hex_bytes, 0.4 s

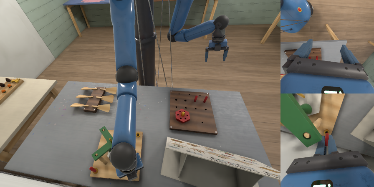R -84 634 114, 0 100 1, 93 0 36, 13. L 458 548 744, 15 98 -13, 94 -18 -30, 94. Base. Camera 721, -6 76 65, 100 8 0

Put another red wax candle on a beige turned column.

7F77EB89C800800800FFF800800800800800800000800800800
